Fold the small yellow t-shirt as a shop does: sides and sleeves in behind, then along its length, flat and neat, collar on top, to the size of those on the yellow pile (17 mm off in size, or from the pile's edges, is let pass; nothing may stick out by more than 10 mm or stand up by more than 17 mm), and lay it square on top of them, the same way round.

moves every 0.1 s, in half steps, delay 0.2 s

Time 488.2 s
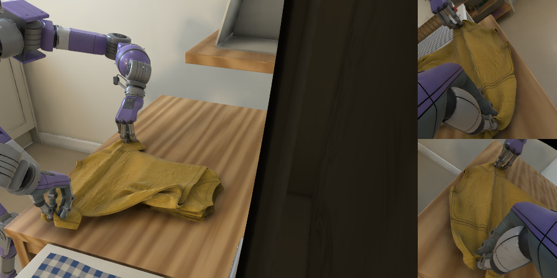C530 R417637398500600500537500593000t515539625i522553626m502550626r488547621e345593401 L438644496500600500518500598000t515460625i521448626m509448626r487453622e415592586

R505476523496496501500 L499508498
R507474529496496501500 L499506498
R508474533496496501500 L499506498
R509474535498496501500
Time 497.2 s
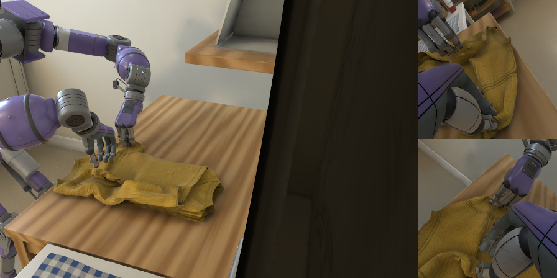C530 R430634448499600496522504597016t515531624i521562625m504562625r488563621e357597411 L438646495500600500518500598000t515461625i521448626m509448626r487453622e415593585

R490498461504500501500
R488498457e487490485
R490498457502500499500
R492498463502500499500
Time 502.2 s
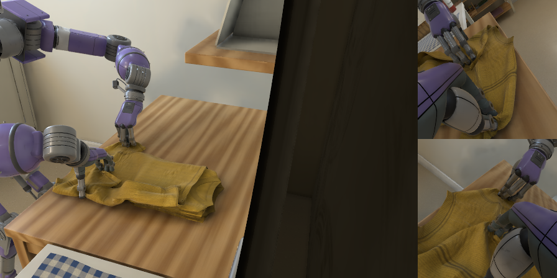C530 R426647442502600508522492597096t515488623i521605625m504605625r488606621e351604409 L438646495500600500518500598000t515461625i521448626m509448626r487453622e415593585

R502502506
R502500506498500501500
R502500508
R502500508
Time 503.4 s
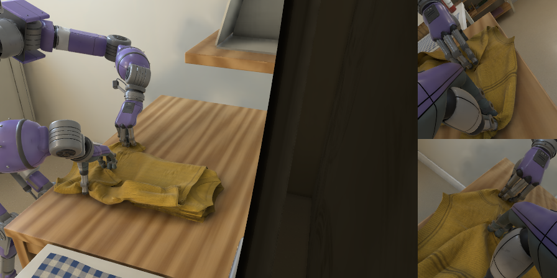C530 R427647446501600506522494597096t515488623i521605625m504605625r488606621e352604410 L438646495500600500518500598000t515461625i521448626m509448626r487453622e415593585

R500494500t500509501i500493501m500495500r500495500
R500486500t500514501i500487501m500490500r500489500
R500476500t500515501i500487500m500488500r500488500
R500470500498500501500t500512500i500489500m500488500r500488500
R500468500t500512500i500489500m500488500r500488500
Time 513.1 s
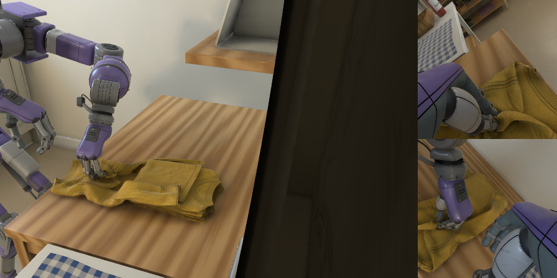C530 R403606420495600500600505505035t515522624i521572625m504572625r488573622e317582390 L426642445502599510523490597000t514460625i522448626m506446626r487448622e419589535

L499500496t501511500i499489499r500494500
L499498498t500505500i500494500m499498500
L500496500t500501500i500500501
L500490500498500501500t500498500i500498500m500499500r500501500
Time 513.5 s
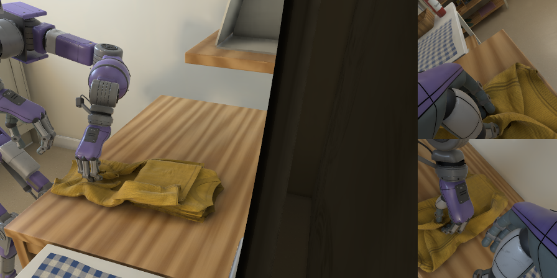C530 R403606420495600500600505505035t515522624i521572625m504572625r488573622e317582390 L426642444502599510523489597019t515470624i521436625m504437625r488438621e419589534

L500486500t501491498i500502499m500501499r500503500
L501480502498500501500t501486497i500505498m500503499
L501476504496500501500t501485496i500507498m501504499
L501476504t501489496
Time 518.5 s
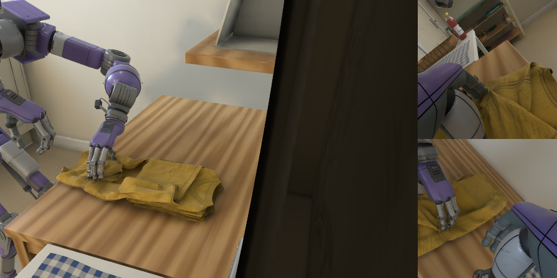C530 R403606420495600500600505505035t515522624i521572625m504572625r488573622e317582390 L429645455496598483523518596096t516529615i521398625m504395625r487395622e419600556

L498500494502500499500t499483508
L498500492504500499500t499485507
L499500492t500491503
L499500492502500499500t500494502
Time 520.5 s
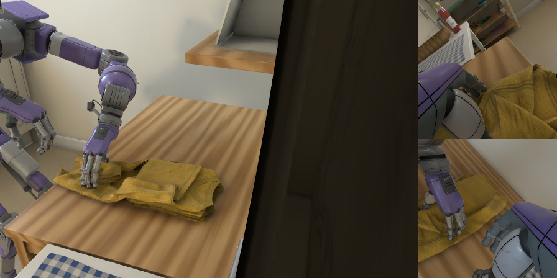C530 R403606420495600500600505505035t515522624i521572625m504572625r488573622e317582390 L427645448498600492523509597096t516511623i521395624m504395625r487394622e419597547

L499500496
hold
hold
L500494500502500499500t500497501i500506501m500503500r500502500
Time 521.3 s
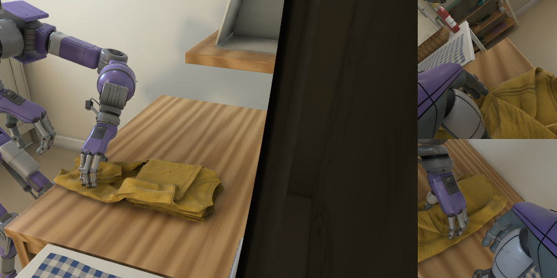C530 R403606420495600500600505505035t515522624i521572625m504572625r488573622e317582390 L427643447498600493523508597085t515504625i521406626m504402625r487401622e420596545

L500466500504500499500t500488500i500511500m500512500r500511500
L501470504504498499500t500486500i500512500m500512500r500513500
L500470506504494499500t500488500i500512500m500512500r500512500
L502468514502490499500t500489500i500505500m500511500r500512500
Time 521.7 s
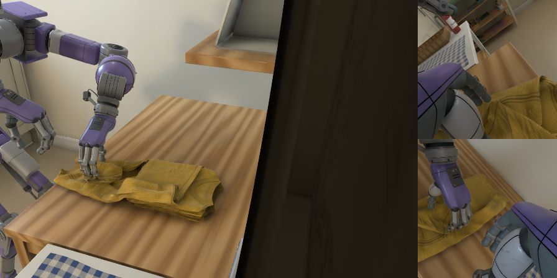C530 R403606420495600500600505505035t515522624i521572625m504572625r488573622e317582390 L427636448499600496523504597056t515490625i521420626m504417625r487415622e421591545

L502470520503486501500t500497500i500504500m500505500r500505500
L504468526504480501500t500498500m500504500r500505500
L503468530504478499500t500497500
L503466535502474499500t501488498i500507499m500504499
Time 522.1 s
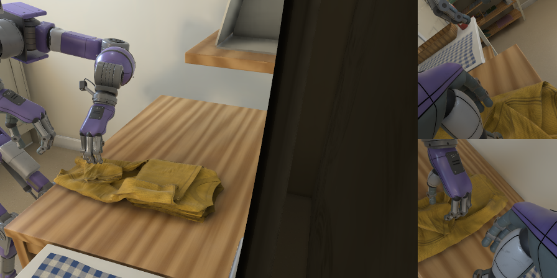C530 R403606420495600500600505505035t515522624i521572625m504572625r488573622e317582390 L427629452500600498512502599040t515481625i521427626m504426625r487425622e422586549

L504466539503472501500t500499500i500501500m500501500
L505466542504470501500t500501500i500499500e503468541
L506468544504468501500e501466537
L506466546504466501500t500501500
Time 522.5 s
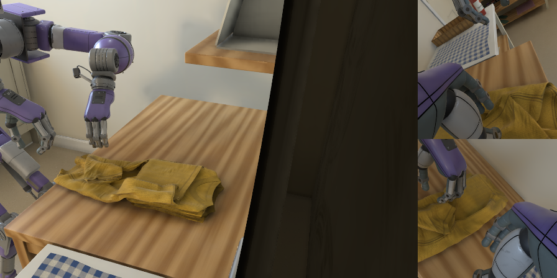C530 R403606420495600500600505505035t515522624i521572625m504572625r488573622e317582390 L428622460500600500491500600033t515477624i521430625m504429625r487427621e423581558

L505468547503466501500
L506468546503466501500
L506470544503468501500
L505474541503470501500
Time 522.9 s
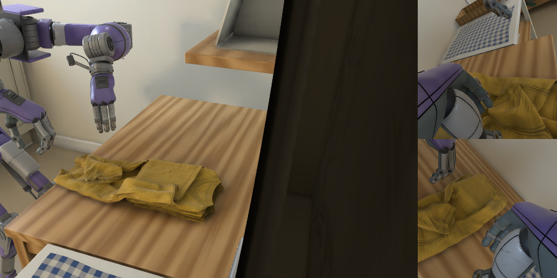C530 R403606420495600500600505505035t515522624i521572625m504572625r488573622e317582390 L429614471499600502466498594035t515478624i521428625m504429625r487427621e423575567

L505476541503470501500
L504478539503472501500
L504480532503476501500
L505484528503480501500
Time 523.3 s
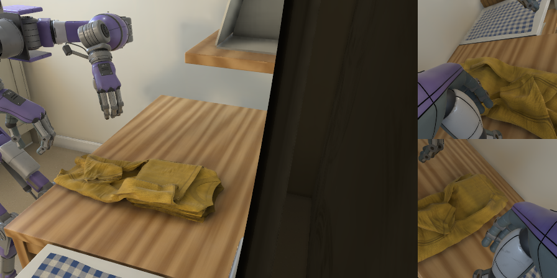C530 R403606420495600500600505505035t515522624i521572625m504572625r488573622e317582390 L430609480498600503446496584035t515478624i521428625m504429625r487427621e422572573

L504488524503484501500
L501490516502488499500e497484509
L501494510500492500500
L501498504
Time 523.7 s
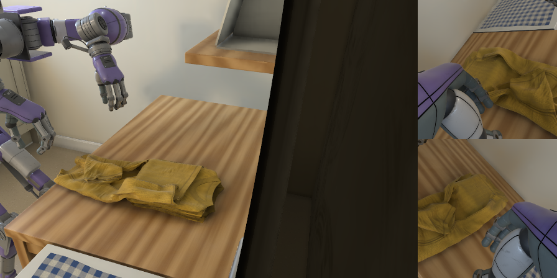C530 R403606420495600500600505505035t515522624i521572625m504572625r488573622e317582390 L431606485497600504435495576035t515478624i521428625m504429625r487427621e421569576

hold
hold
B504501500
B514502500
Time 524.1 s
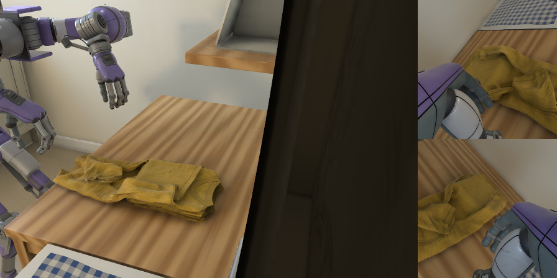C530 R403606420495600500600505505035t515522624i521572625m504572625r488573622e317582390 L431606485497600504434495575035t515478624i521428625m504429625r487427621e421569577

B528504499
B541507499
R508504498 B551509499
B557509499
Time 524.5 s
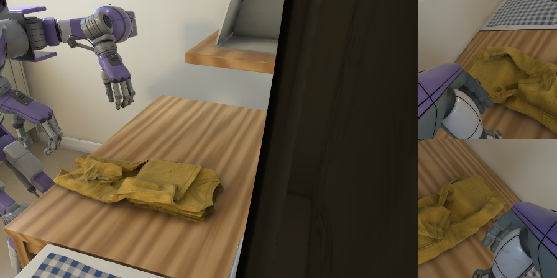C530 R413606418495600500600505505036t515522624i521572625m504572625r488573622e327582387 L441606482497600504434495575035t515478624i521428625m504429625r487427621e431568574

B559509499
B557509499
B552508499
B543507499
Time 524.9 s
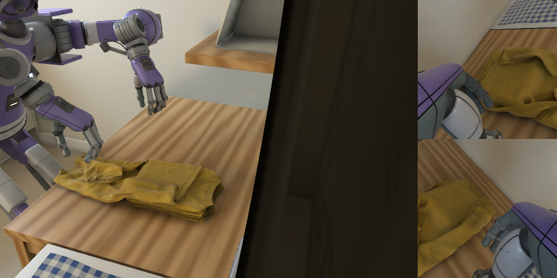C530 R438606411495600500600505504036t515522624i521572625m504572625r488573622e351582381 L466606476497600504435495576035t515478624i521428625m504429625r487427621e456569568

B530505499
B516503499
hold
hold
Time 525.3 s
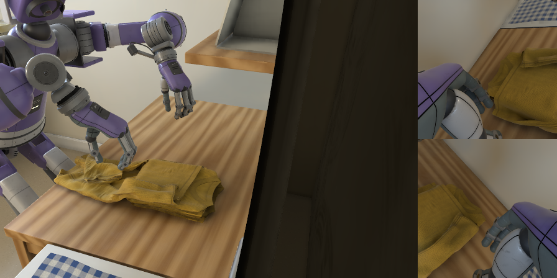C530 R452606407495600500600505504036t515522624i521572625m504572625r488573622e365582378 L481606472496600504435495576035t515478624i521428625m504429625r487427621e471569564

hold
hold
hold
hold
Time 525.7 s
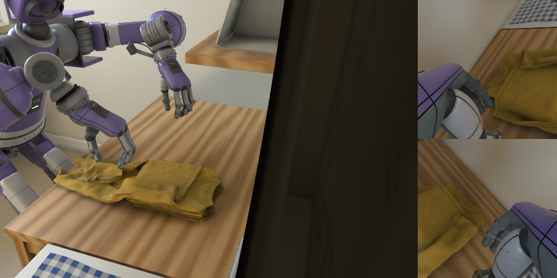C530 R451606408495600500600505504036t515522624i521572625m504572625r488573622e365582378 L480606472497600504435495576035t515478624i521428625m504429625r487427621e470569564

hold
R503502503t500497500i500503500m500503500r500503500 L500502500500502500500t500498500i500503500m500502500r500503500
R510502505t500491500i500509500m500509500r500509500 L503504501497504499500t500497500i500502500m500501500
R518506509500502500500t500486500i500514500m500514500r500514500 L507506502497508497500t500490498i500506499m500503499
R523508512499504498500t500483500i500517500m500517500r500516500 L508506504497512497500t500499500i500502500m500501500
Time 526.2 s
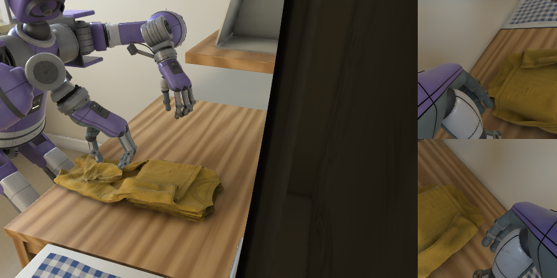C530 R452606408495600500600505504038t515521624i521573625m504574625r488574622e366582378 L480606472497600503436495576033t515477624i521429625m504429625r487429621e470569564

R530510516499504498500t500482500i500518500m500517500r500517500 L510510505494514496500t500494499i500505499m500503499
R536512520499504498500t500482500i500515501m500518500r500518500 L512512505492518494500t500504501i500498500m500500501
R541512523499504498500t501485499i500514499m500514500r500512500 L514512504490522495500i500498500
R546514525499506498500r500509500 L516514505490524495500
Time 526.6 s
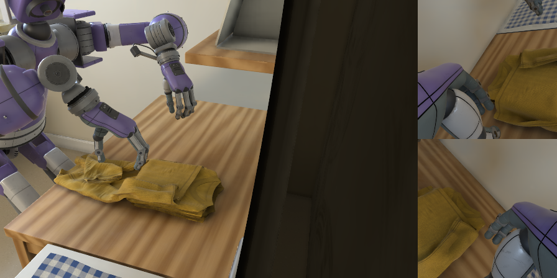C530 R458608411496600500600504501079t515501624i521594626m504594626r488594622e373584379 L482608473500600500443500582024t515472623i521434625m504432625r487430621e469572568

R548518526499506498500 L517516507490524495500
R551518528501506497500 L517518507488524495500
R553520529501506497500 L520520508488526495500
R556522530499506496500 L520520508488528495500
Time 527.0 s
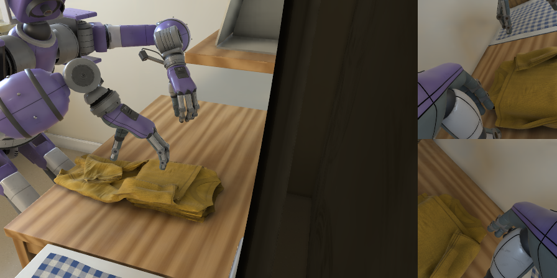C530 R467611416497600500600503497096t515489623i521605625m504605626r488606622e384587383 L485611474504600492459509591029t515475624i521431625m504431626r487430621e467576574

R553522529499506496500 L519520507486528496500
R551522528499506496500 L519520507487526498500
R551522528499506498500e544506526 L519520507487526498500
R546524525499506498500 L519520507487526498500
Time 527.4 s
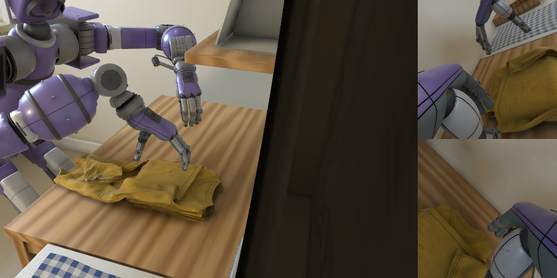C530 R479616423499600500600501493096t515489623i521605624m504605626r488606622e394590389 L490615475504598482479519596029t515475624i521431625m504431626r487430621e464581579

R543522524499504496500 L519520507487524498500
R538524521499504498500 L516520505489522499500
R533522517499504498500 L514516504491518499500
R526522515 L509514503491516499500e499514496
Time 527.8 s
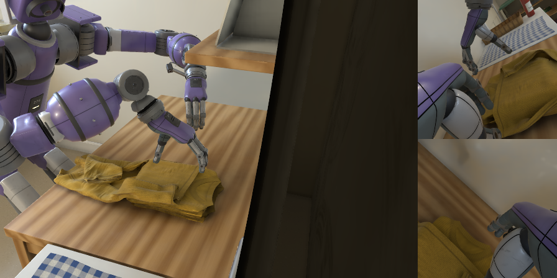C530 R489621429500600500599500489096t515489623i521605624m504605626r488606622e403592394 L494619476501596472497528596029t515475624i521431625m504431626r487430621e464587579

R518520511501502497500 L507514502494512500500e499512496
R511520507 L506514500494508500500e500512494
R505522503 L504512499496506499500
R502522499 L502512499498504501500
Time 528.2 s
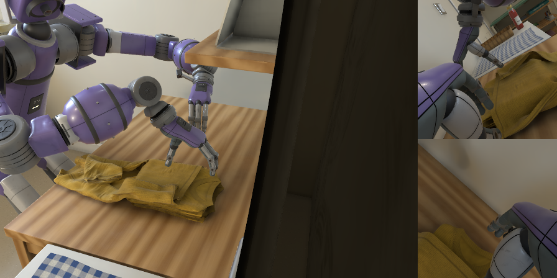C530 R494626431501600500599499487096t515489623i521605624m504605626r488606622e406594398 L495623476498594467507534594029t515475624i521431625m504431626r487430621e463590578

R500522500 L501510497498504501500
R498524501 L501510496496504501500
R500524500 L501510496
R500522500 L501510496498502501500
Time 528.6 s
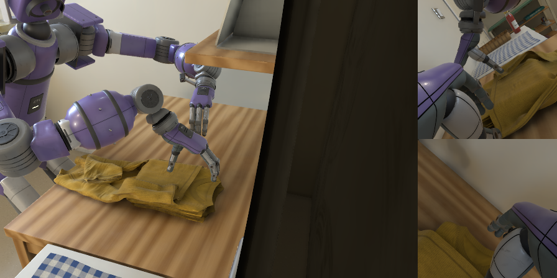C530 R495630432501600500599499487096t515489623i521605624m504605626r488606622e405596398 L496625476496593464510536593029t515475624i521431625m504431626r487430621e463592577

R500520500 L501508496497502499500
R500518500 L499508496497502499500
R500514500 L498508494498502501500
R500512500 L499506496
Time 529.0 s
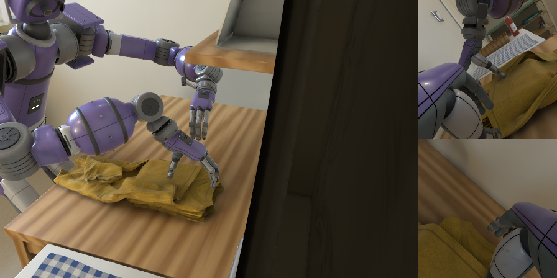C530 R495635431501600500599499487096t515489623i521605624m504605626r488606622e404598398 L496627475496593462512538592029t515475624i521431625m504431626r487430621e463594576

R500510500 L499504496
R500506500 L499502498
hold
hold
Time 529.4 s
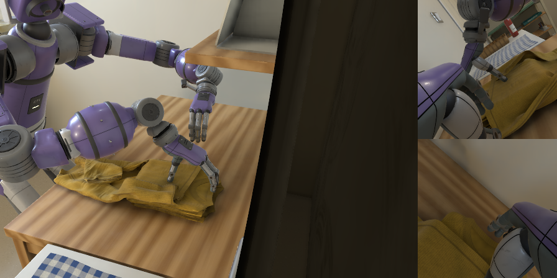C530 R495637432501600500599499487096t515489623i521605624m504605626r488606622e404599399 L496628474495592462512539591029t515475624i521431625m504431626r487430621e463594575

R502504499499500503500t500507502i500497501m500498500r500498500
R504504499499500504500t500512501i500492501m500492500r500493500
R506504498t500516501i500488501m500489500r500489500
R508504498i500488500m500488500r500489499
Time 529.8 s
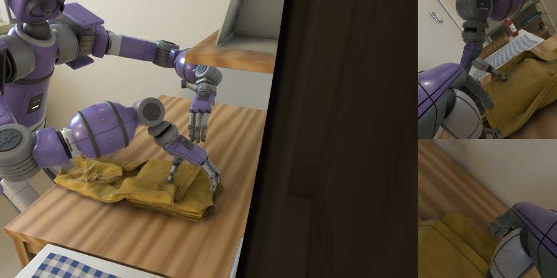C530 R495637432500600500599500487096t515492624i521602626m504604625r488603622e405599399 L496628474495592462512538592029t515475624i521431625m504431626r487430621e463594575

R508504498t500512500i500490499m500488500r500489499
R506502498t500507500i500490500m500488500r500489500
R506502500t500508500i500495500m500494500r500494500
R508504499t500508500i500496500m500495500r500495500
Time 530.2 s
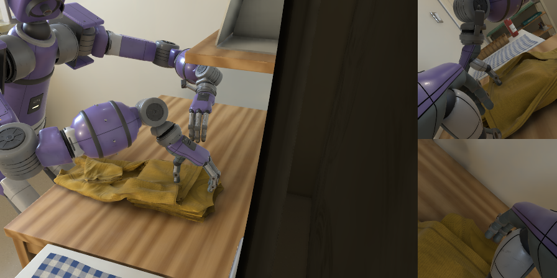C530 R497637431499600500599501487070t515503624i521587625m504589625r488589621e406599400 L496628474495592462512538592029t515475624i521431625m504431626r487430621e463594575

R508504498m500499500r500494500
R506504498t501517500i500493500m500497500 L502502499
R508504498t501528498i500487499m500494499r500495500
R508504498t502528497i499486499m500493499r500497500
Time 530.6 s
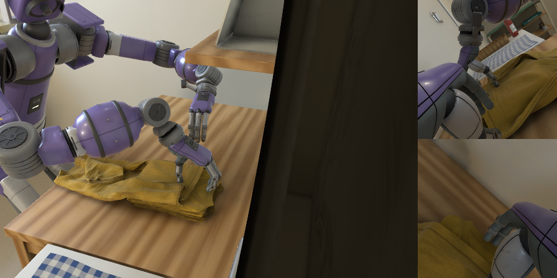C530 R498637431499600500599501487062t515506624i521582625m504584625r488582622e407599401 L496628474495592462512538592029t515475624i521431625m504431626r487430621e463594575

R508504498t500499500i500505500m500501500r500503500
R508504498t500487501m500503501
R508504498t499481501
R504506499t499484500
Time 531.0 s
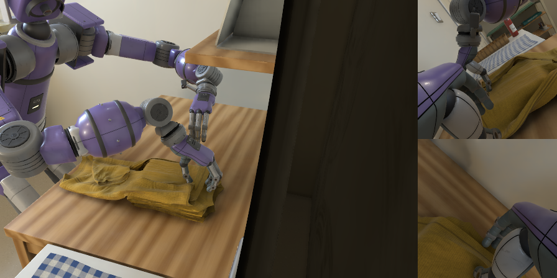C530 R500637431499600500599501487046t516520624i521579625m504582625r488582622e408598402 L496628474495592462512538592029t515475624i521431625m504431626r487430621e463594575

R502506499t499487500
R502506499t500490500
Rt500494500m500501500
Rt500497500
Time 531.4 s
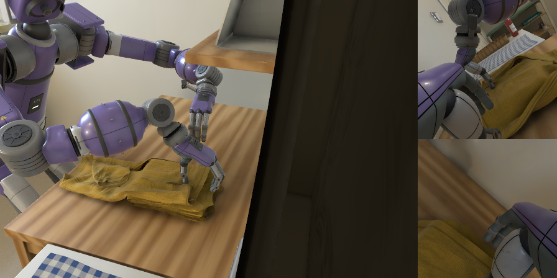C530 R501637431499600500599501487061t515506624i521582625m504582625r488583622e409598402 L496628474495592462512538592029t515475624i521431625m504431626r487430621e463594575

Rt500498500
Rt500499500
Rt500501500
hold
Rt500502500
R502504499t501503500
R506504498t501504500
R508504498t501505500
R508504498t501506501
R506500498t501507501
